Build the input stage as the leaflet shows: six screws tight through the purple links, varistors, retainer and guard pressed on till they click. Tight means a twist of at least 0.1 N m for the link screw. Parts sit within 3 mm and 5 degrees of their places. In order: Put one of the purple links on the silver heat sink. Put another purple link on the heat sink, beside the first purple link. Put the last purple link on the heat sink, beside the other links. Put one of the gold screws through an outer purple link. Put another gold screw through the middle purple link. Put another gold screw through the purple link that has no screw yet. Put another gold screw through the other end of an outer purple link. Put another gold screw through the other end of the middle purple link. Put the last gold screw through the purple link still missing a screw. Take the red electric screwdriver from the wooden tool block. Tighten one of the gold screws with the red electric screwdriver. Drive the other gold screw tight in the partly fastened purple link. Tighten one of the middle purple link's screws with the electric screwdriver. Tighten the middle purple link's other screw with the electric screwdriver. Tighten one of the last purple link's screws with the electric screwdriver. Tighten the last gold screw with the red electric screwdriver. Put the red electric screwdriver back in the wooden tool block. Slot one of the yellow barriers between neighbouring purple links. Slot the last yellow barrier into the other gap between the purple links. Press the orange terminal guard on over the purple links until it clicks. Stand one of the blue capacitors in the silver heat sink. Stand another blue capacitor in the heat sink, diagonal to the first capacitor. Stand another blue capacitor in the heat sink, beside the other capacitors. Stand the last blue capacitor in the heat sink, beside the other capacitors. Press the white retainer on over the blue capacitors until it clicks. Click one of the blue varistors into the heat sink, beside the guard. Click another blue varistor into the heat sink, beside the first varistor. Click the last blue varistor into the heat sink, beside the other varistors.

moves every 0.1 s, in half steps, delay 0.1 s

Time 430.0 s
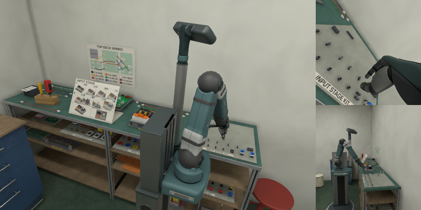C527 R622689514525597498538492592006t515531624i515563626m506543574e568572441

B548500500
B541500500
B535500500
B528500500
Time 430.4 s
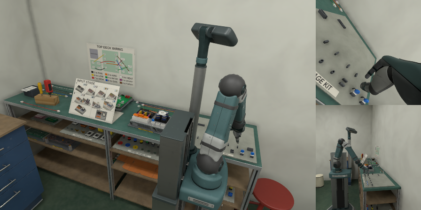C527 R640689507525597498538492592006t515531624i515563626m506543574e584572435

B522500500
B514500500
B507500500
hold
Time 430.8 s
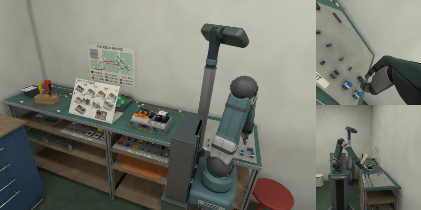C527 R647689505525597498538492592006t515531624i515563626m506543574e591572433

hold
hold
hold
hold
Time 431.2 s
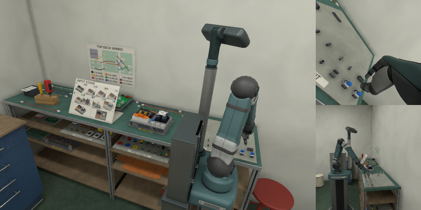C527 R647688505525597498538492592006t515531624i515563626m506543574e591572433

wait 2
R499524502
R499546502
R499556504
R499550502500500500500
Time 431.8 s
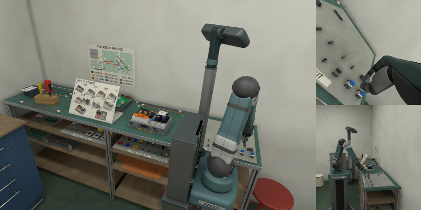C527 R647696505525597498538492592006t515531624i515563626m506543574e595574438

R497530500
hold
hold
hold
R500500500
